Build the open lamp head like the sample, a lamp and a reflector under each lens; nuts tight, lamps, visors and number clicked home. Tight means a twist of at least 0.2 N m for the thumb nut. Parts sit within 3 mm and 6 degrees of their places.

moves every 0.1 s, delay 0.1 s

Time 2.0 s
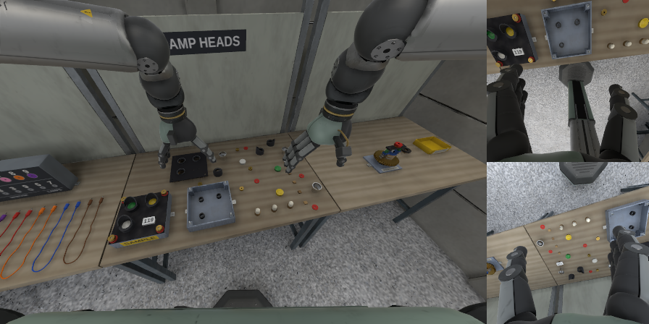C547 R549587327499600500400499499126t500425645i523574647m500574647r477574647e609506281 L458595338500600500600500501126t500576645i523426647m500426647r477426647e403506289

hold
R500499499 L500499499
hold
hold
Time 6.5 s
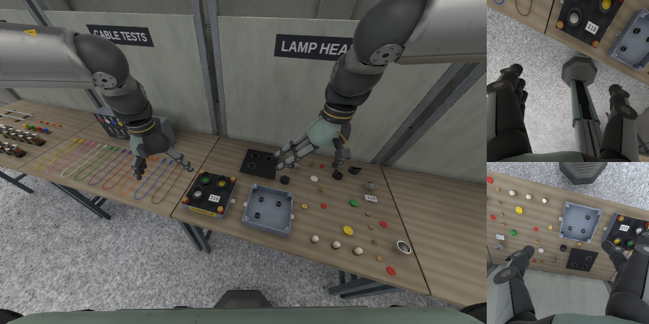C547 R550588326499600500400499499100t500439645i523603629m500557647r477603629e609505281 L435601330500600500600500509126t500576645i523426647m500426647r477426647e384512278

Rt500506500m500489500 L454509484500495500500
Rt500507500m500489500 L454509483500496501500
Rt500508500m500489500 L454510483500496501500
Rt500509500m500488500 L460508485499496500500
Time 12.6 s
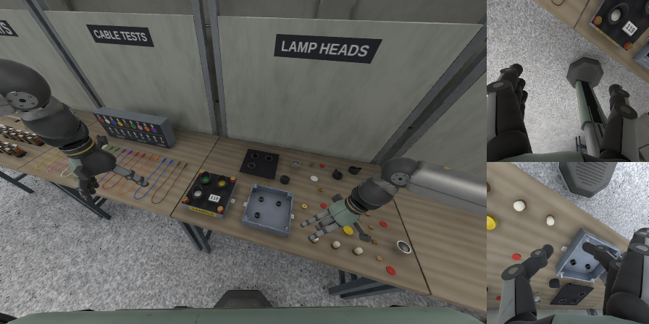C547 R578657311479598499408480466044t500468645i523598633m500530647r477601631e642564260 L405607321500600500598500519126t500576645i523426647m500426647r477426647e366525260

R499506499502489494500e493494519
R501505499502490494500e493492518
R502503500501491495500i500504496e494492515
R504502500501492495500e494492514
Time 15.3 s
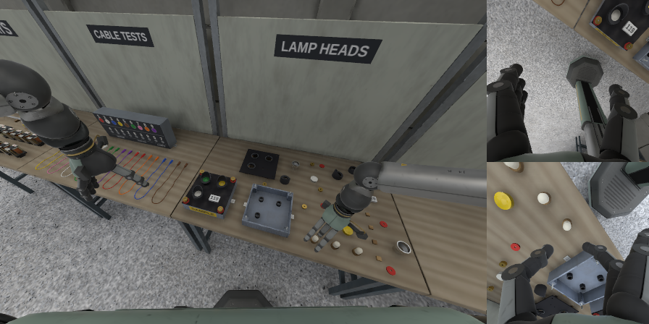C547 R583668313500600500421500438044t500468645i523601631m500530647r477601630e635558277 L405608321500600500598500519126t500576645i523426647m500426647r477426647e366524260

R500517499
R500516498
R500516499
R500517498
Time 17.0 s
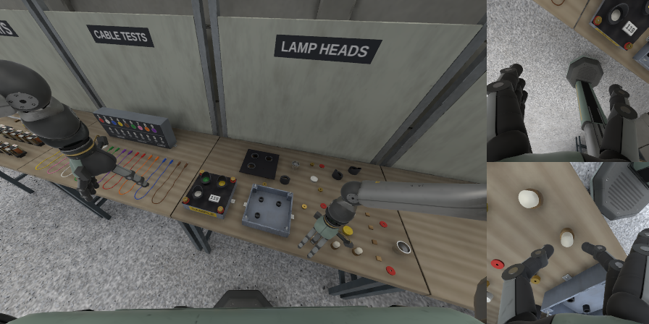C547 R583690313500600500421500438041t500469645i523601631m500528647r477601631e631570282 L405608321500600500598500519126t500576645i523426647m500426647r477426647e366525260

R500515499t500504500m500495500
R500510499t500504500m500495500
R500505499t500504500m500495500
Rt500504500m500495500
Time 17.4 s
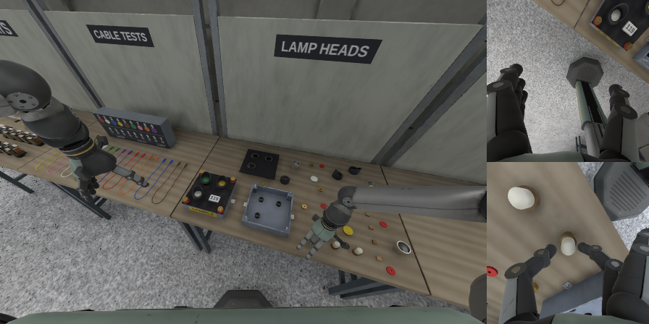C547 R583696313500600500421500438031t500474645i523600631m500522647r477601631e629573283 L405608321500600500598500519126t500576645i523426647m500426647r477426647e366525259

Rt500504500m500495500
Rt500504500m500495500
Rt500504501m500495500
Rt500504501m500500499
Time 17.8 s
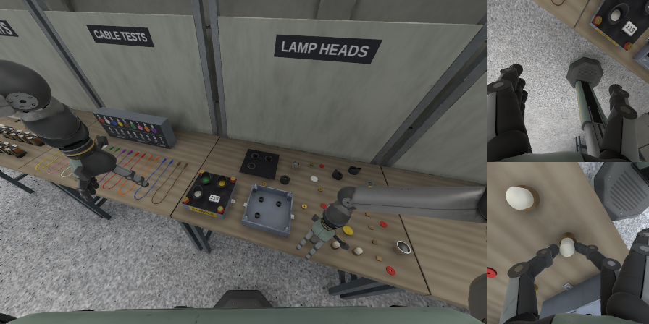C547 R583697314500600500421500438021t500478645i523600631m500517647r477601631e629574284 L405608321500600500598500519126t500576645i523426647m500426647r477426647e366525260

Rt500501500i500502498m500496499
Rt500504498i500500499m500489496r500500499
Rt500508496i500497503m500483493r500497503
Rt500510496i500494504m500483493r500494505
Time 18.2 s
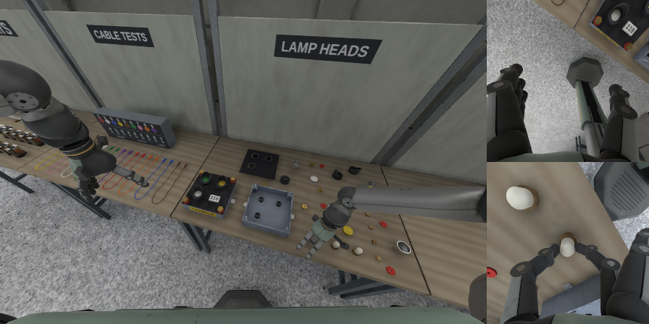C547 R583696314500600500421500438020t500479645i523599632m500517647r477600631e629574284 L405608321500600500598500519126t500576645i523426647m500426647r477426647e366525260

R500498499i500494505m500483493r500493505
R500495499i500494505r500493505e500495502
R500491499i500493504
R500489500i500496503m500484494r500494504
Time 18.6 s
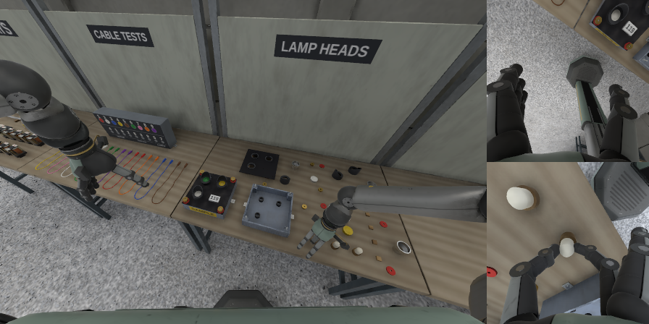C547 R583696314500600500421500438018t500480645i523593637m500515646r477592638e629573284 L405608321500600500598500519126t500576645i523426647m500426647r477426647e366525260

R500488499
R501480499
R499473501
R488471511500497500500
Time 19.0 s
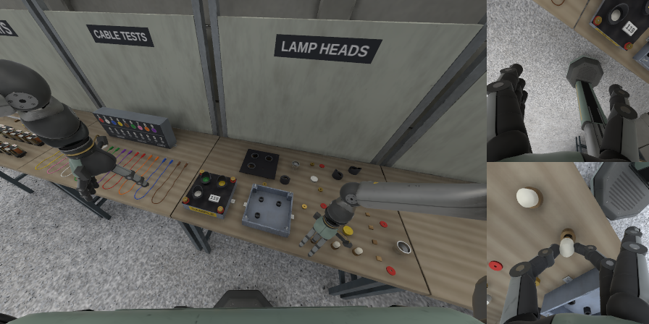C547 R583689314500600500421500438018t500480645i523588641m500515646r477587641e631569282 L405608321500600500598500519126t500576645i523426647m500426647r477426647e366524259

R475474521500493500500
R466484529500491500500e471494536
R460493535500490500500
R459499536500489500500
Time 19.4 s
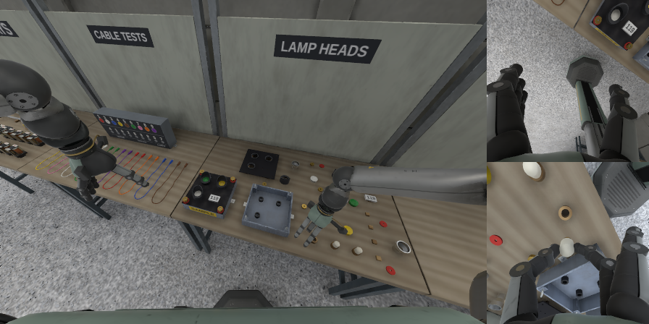C547 R572679324500600500428500431018t500480645i523589640m500515646r477586642e622565294 L405608321500600500598500519126t500576645i523426647m500426647r477426647e366524260

R458499536500489500500
R459499536500489500500
R459499536500489500500
R460499535500489500500e451499527
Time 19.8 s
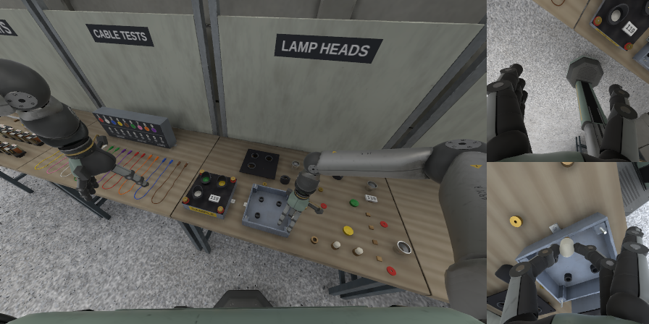C547 R554679340500600499441500419018t500480645i523589640m500515646r477586642e603567308 L405608320500600500598500519126t500576645i523426647m500426647r477426647e367524259

R460499535501490500500
R460498536501490500500
R460500536501489500500
R465506531501490500500
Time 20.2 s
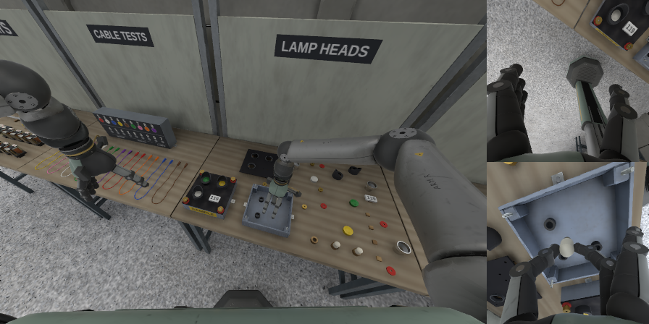C547 R538679354500600499452500412018t500480645i523589640m500515646r477586642e587567315 L405608320500600500598500519126t500576645i523426647m500426647r477426647e367525259

R473514524500493500500
R485521513501496501500
R496524504
R503515499501500500500
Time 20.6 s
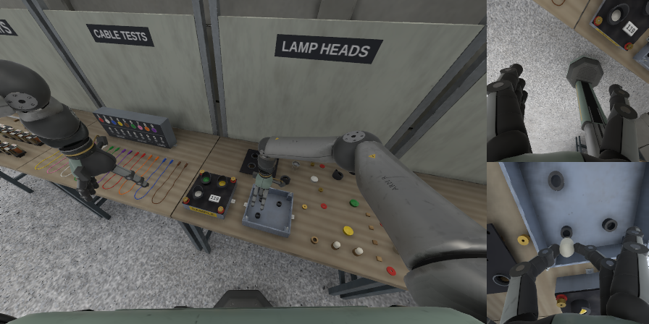C547 R526685365500600499463499407018t500480645i523589640m500515646r477586642e569573318 L405608320500600500598500519126t500576645i523426647m500426647r477426647e367525259

hold
hold
hold
R500501499
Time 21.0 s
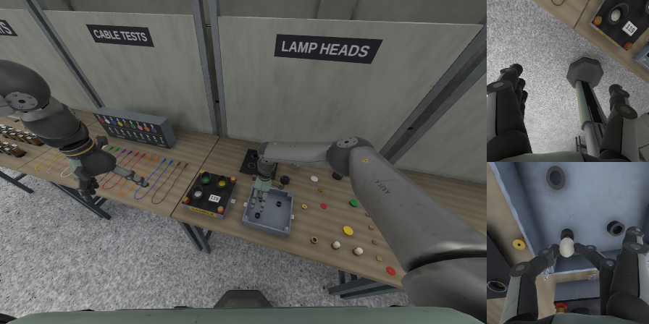C547 R526689365500600500463500407018t500480645i523589640m500515646r477586642e567575318 L405608320500600500598500519126t500576645i523426647m500426647r477426647e367524259

R500504499
R501509498
R501513498
R501512498
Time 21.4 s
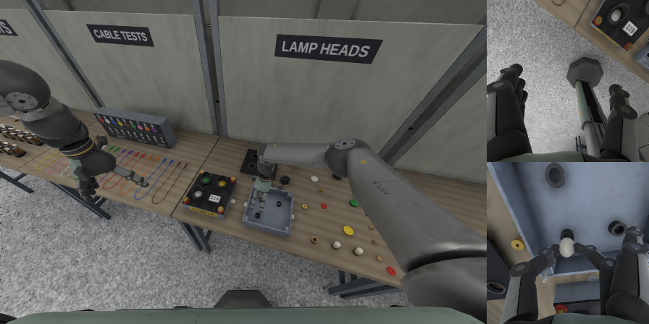C547 R526691365500600500463500407018t500480645i523589640m500515646r477586642e566577318 L405608320500600500598500519126t500576645i523426647m500426647r477426647e367525259

R501509499
hold
hold
hold
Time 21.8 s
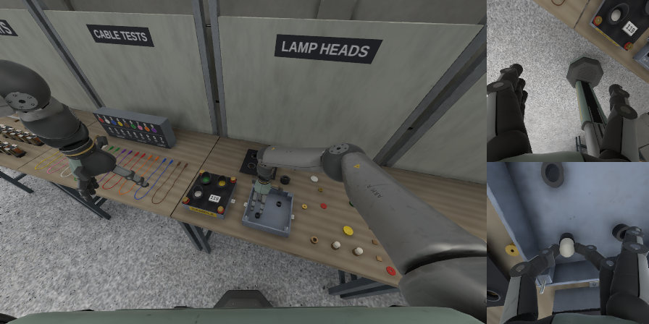C547 R526695365500600500462500407017t500480644i523589640m500515646r477586642e564580317 L405608320500600500598500519126t500576645i523426647m500426647r477426647e367525259

hold
Rt500505498m500492497
Rt500499500m500499500
R501499499m500501500
Rt500499500
Rt500499500m500501500
Rt500499500
Rt500495500i500501499m500505500r500501499
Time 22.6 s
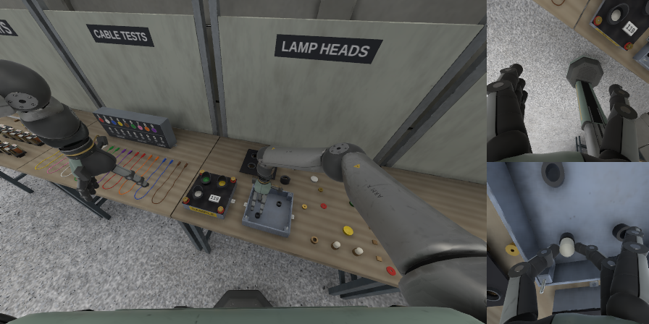C547 R526695365500600500463500407022t500478644i523589640m500518647r477586642e564580317 L405608320500600500598500519126t500576645i523426647m500426647r477426647e367524259

R501498498t500491500i500507495m500511499r500508494
R501489498t500489501i500506496m500512500r500510493
R503479498t500492500i500511491r500512491
R509468494500499500500t500496500r500510492
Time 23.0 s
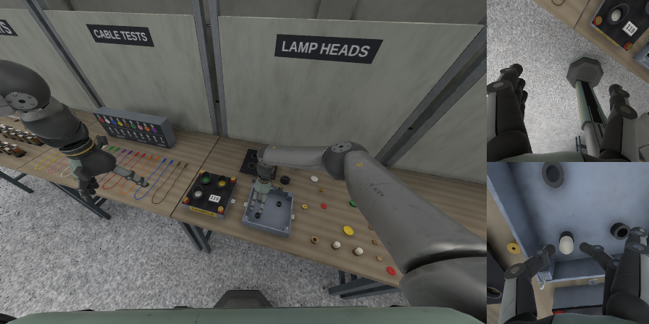C547 R526692365500600500463500407040t500470645i523593637m500527646r477593637e565578317 L405608320500600500598500519126t500576645i523426647m500426647r477426647e367525259

R517464487500496500500t500499500i500507494
R530474477500493500500i500505495r500504496e540474497
R541489469499491500500i500504497
R546497466499491501500
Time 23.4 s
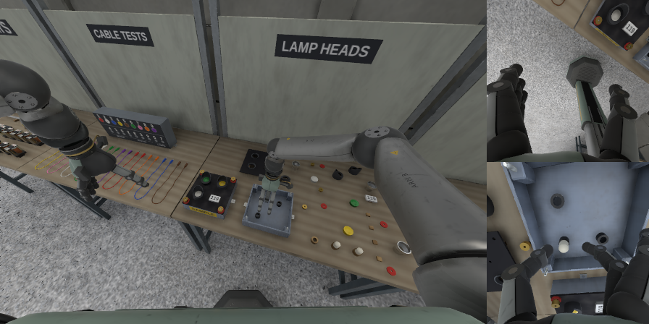C547 R535680358501600501470501405045t500468645i523601630m500530647r477601630e579568317 L405608320500600500598500519126t500576645i523426647m500426647r477426647e367524259

R545498466499491501500
R545499466499490500500
R545498466500490500500r500500501
R544498466500490500500e544500473
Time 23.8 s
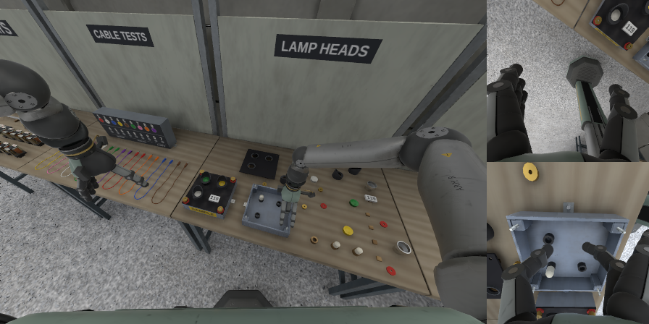C547 R554680344500600500484500401044t500468645i523603629m500530647r477602629e600563310 L405608320500600500598500519126t500576645i523426647m500426647r477426647e366525259

R544498466500490500500r500501500e542501470
R545499466499490500500e541503466
R544499467499491500500e540504462
R545499466500491500500
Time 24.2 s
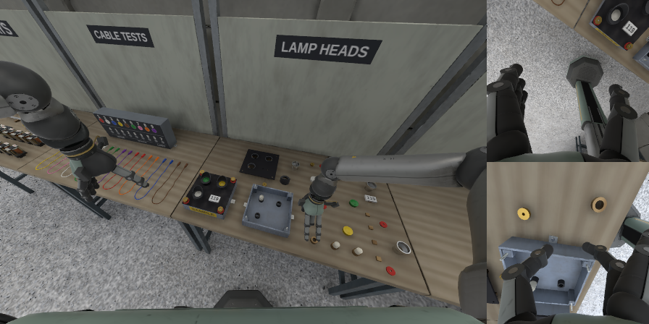C547 R574679330500600500499500400044t500468645i523603629m500530647r477602629e619563296 L405608320500600500598500519126t500576645i523426647m500426647r477426647e366524259

R543497467500490500500e534502456
R544498467500490500500e532503452
R543499468500491500500
R539502469500491500500
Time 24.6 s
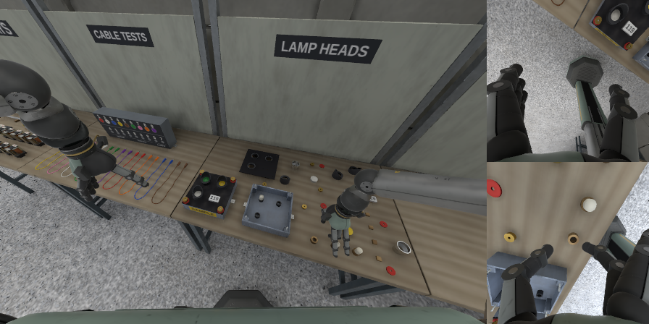C547 R593679316500600500513500401044t500468645i523603629m500530647r477602630e635564276 L405608321500600500598500519126t500576645i523426647m500426647r477426647e366524259

R533506474500492500500
R520512484
R508516494e500508498
R500517499500499500500
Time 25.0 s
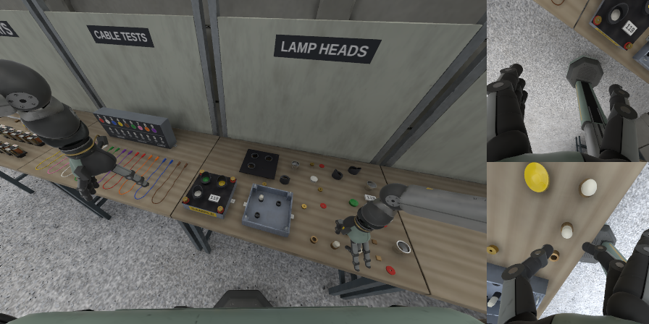C546 R605683307500600500522500402044t500468645i523603629m500530647r477602630e642565262 L405608321500600500598500519126t500576645i523426647m500426647r477426647e366524260

R499516500
R499509500500500500500
hold
hold
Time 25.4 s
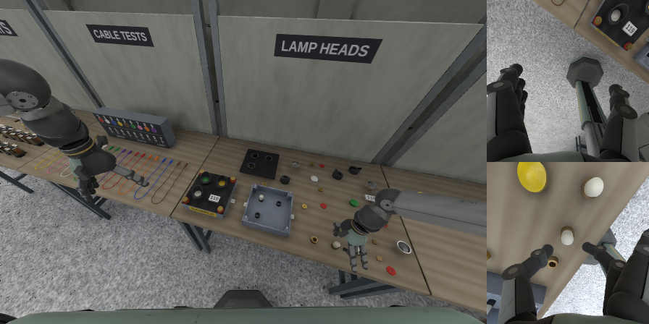C547 R605688307500600500523500403044t500468645i523603629m500530647r477602630e641567263 L405608321500600500598500519126t500576645i523426647m500426647r477426647e366524259

hold
R500503500t500502500m500498500r500501499
R500508501t500505500m500495500
R500514500m500495500
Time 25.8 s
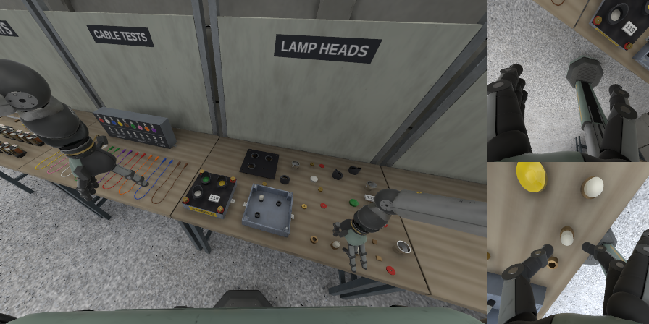C547 R605690307500600500523500403042t500469645i523603629m500528647r477602630e640568265 L405608321500600500598500519126t500576645i523426647m500426647r477426647e366524260

R501517499t500505500m500495500r500501499
R500514499t500505500m500495500
R500509499t500505500m500495500
R500504499t500505500m500495500
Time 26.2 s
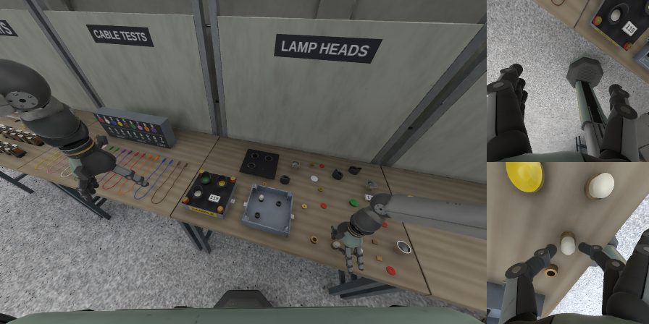C547 R605695307500600500523500403031t500474645i523603629m500523647r477601631e639570267 L405608321500600500598500519126t500576645i523426647m500426647r477426647e366524260

Rt500505500m500495500
Rt500505500m500495500
Rt500505500m500495500
Rt500505500m500495500
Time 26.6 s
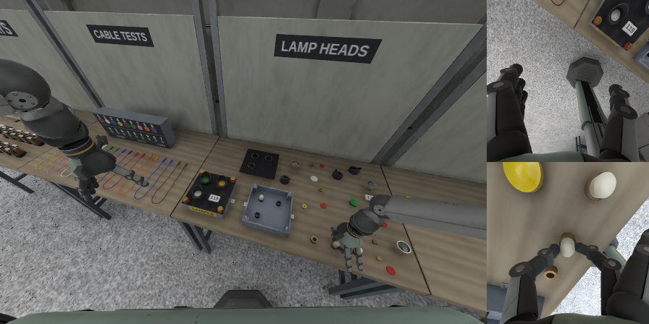C547 R605696307500600500523500403021t500479645i523603629m500518647r477601631e639571267 L405608321500600500598500519126t500576645i523426647m500426647r477426647e366524260

Rt500502499m500496498
Rt500506498i500497502m500489496r500499501
R500499499t500509496i500494505m500484493r500496504
R500495499t500510496i500494505m500484493r500493506
R500491499t500511496i500494505m500484494r500492506
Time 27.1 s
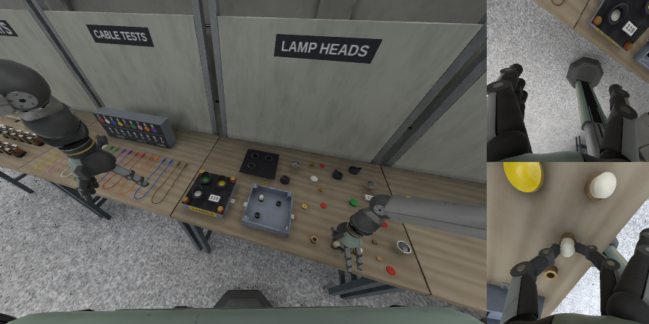C547 R605696307500600500523500403018t500481645i523600631m500516646r477600632e639571267 L405608321500600500598500519126t500576645i523426647m500426647r477426647e366524260

R500489499i500494505r500494505
R499487499i500493505r500494504
R499479499i500493505r500494504
R496472501500498500500
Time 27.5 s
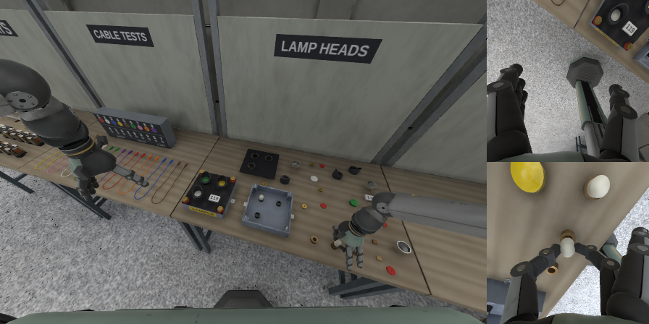C547 R605692307500600500523500403017t500481645i523593637m500516646r477592638e640569265 L405608321500600500598500519126t500576645i523426647m500426647r477426647e366524260

R483474506500492500500i500495503r500495503
R469482512500486500500
R460489516500482500500
R459495516499481500500i500498501r500497501e480500540
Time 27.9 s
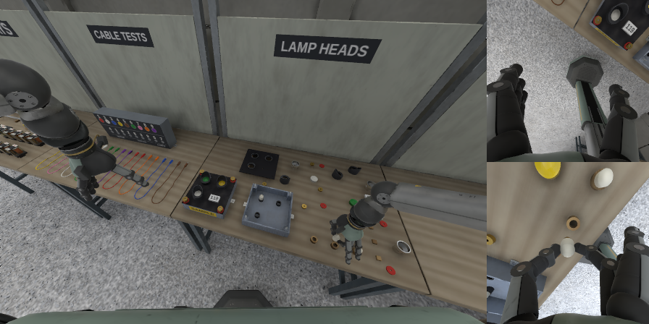C547 R596681312500600500536500407017t500481645i523586642m500516646r477586642e638567271 L405607321500600500598500519126t500576645i523426647m500426647r477426647e366524260

R458497517500480500500i500497501e477500541
R459497516500481500500r500497501e475500539
R459497515500481500500i500497501r500496502
R460497515500481500500i500496502r500495502
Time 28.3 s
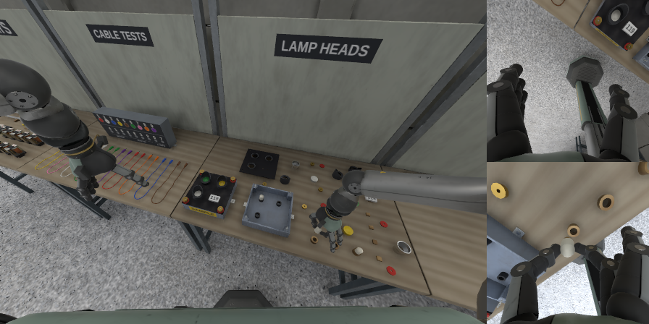C547 R580680318500600500559500419017t500481645i523583643m500516646r477582643e630567283 L405608321500600500598500519126t500576645i523426647m500426647r477426647e367524259

R460497515500481500500
R459497516501481500500
R458497517501481500500
R459497516500481501500
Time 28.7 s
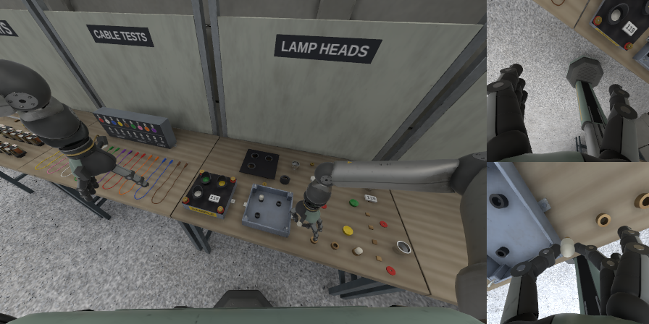C547 R559679326500600500582500443017t500481645i523579645m500516646r477577645e613568301 L405608321500600500598500519126t500576645i523426647m500426647r477426647e366524259

R460497516500481501500
R460497516500481500500e460496525
R460497516500481500500
R459496517501480500500
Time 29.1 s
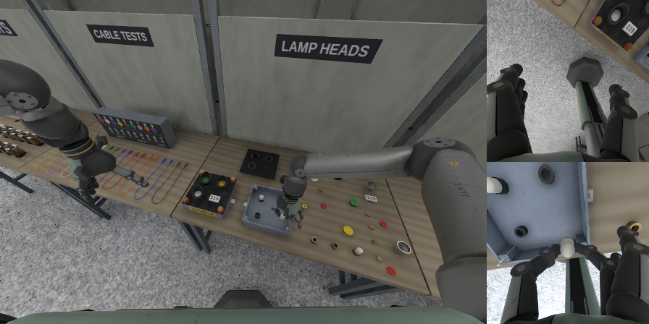C547 R544678332500600500594500465017t500481645i523579645m500516646r477577645e602568309 L405608321500600500598500519126t500576645i523426647m500426647r477426647e367524259

R459497516501481500500
R461499515500482501500
R468508513500484501500
R475519510500488500500
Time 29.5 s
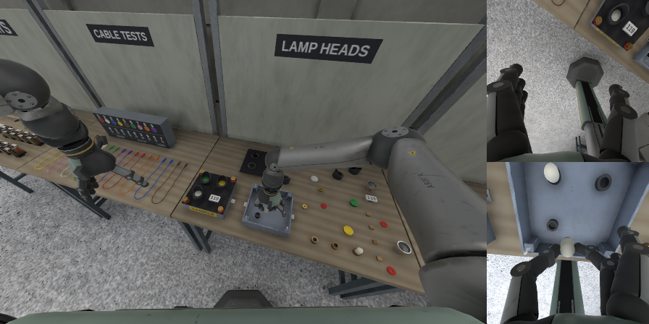C547 R526677340500600500600500493017t500481645i523579645m500516646r477577645e584567316 L405608320500600500598500519126t500576645i523426647m500426647r477426647e367524259

R488526504500494500500
R497525501
R502515499
hold
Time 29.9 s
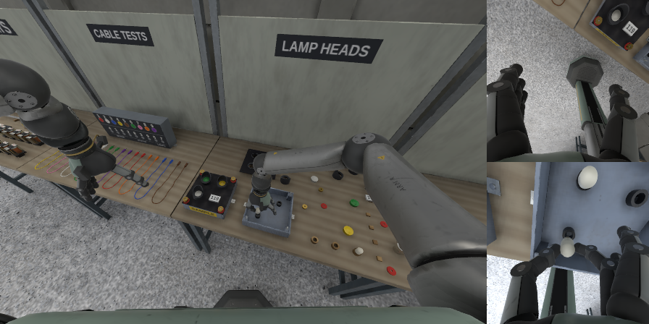C547 R519687343500600499600500505017t500481645i523579645m500516646r477577645e575573318 L405608320500600500598500519126t500576645i523426647m500426647r477426647e367524259

hold
R501499499501500500500
R501499499
hold
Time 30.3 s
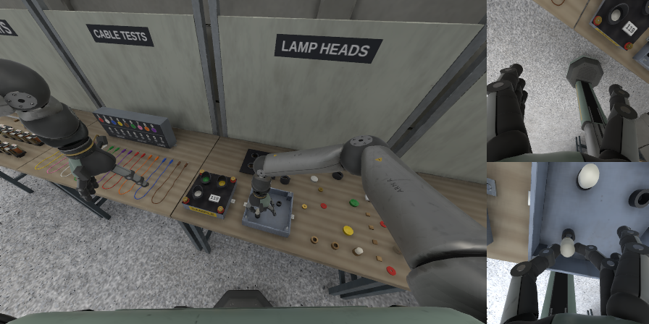C547 R519689343500600500600500505017t500481645i523579645m500516646r477577645e574574318 L405608320500600500598500519126t500576645i523426647m500426647r477426647e367524259

hold
hold
R502499499
R502499499
hold
